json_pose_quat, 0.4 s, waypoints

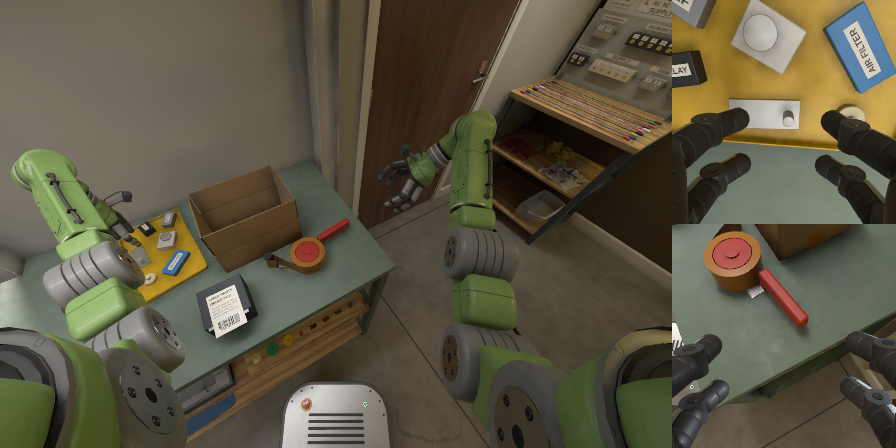R 617 -151 1060, -3 64 -77, 100 5 0, 85, tips 19 -50 147, 18 50 146, -18 50 146, -18 -50 146. L 513 611 975, 0 0 -100, -74 -68 0, 49, tips 18 33 147, 18 -32 147, -18 -32 147, -18 32 147. Base. Head 0 52. Camera 110 2 1568, 61 0 -79, 0 -100 0
{"right": {"position": [0.617, -0.151, 1.060], "rotation": [0.247, -0.647, -0.682, -0.236], "gripper": 0.085, "thumb": [0.019, -0.050, 0.147], "index": [0.018, 0.050, 0.146], "middle": [-0.018, 0.050, 0.146], "ring": [-0.018, -0.050, 0.146]}, "left": {"position": [0.513, 0.611, 0.975], "rotation": [0.000, 0.915, -0.403, 0.001], "gripper": 0.049, "thumb": [0.018, 0.033, 0.147], "index": [0.018, -0.032, 0.147], "middle": [-0.018, -0.032, 0.147], "ring": [-0.018, 0.032, 0.147]}, "base": [0.000, 0.000, 0.000], "head": [-0.001, 0.908]}

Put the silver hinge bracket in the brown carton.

{"right": {"position": [0.617, -0.152, 1.060], "thumb": [0.018, -0.050, 0.146], "index": [0.018, 0.051, 0.146], "ring": [-0.018, -0.051, 0.146]}, "left": {"position": [0.512, 0.610, 0.933], "rotation": [0.001, 0.917, -0.399, 0.001], "gripper": 0.038, "thumb": [0.018, 0.027, 0.147], "index": [0.018, -0.027, 0.147], "middle": [-0.018, -0.027, 0.147], "ring": [-0.018, 0.027, 0.147]}, "head": [-0.004, 0.907]}
